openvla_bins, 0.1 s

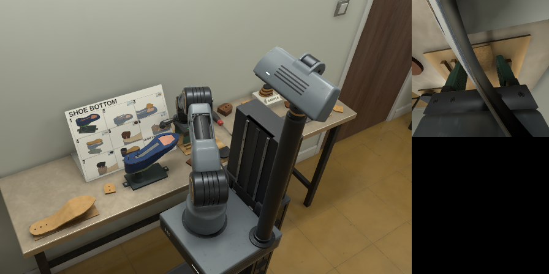R -106 -3 1894, -8 74 67, -54 -59 59, 60. Base. Camera 1293, 7 -74 -67

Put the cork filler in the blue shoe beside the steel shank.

128 129 129 128 128 128 162 128 128 128
